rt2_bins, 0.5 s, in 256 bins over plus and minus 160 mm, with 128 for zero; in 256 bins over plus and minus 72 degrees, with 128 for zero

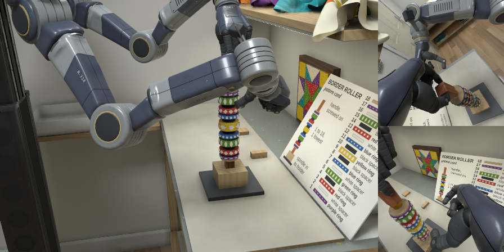R 538 -281 270, -24 67 -70, 94 34 0, 38, tips 15 10 114, 15 83 115, 6 43 74, -10 40 66, -22 39 59. L 498 -188 350, 0 1 -100, -4 100 1, 11, tips 15 -29 124, 15 -64 125, 7 -45 62, -10 -43 56, -22 -41 51. Base. Camera 290 -1111 544, 10 93 -35, 99 -13 -5

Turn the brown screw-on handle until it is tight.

0 128 128 128 128 128 128 155 128 128 128 128 128 128 128 128 128 128 128 128 128 128 128 128 128 128 128 128 70 255 128 128 128 128 128 128 128 128 128 128 128 128 128 128 128 128 128 128
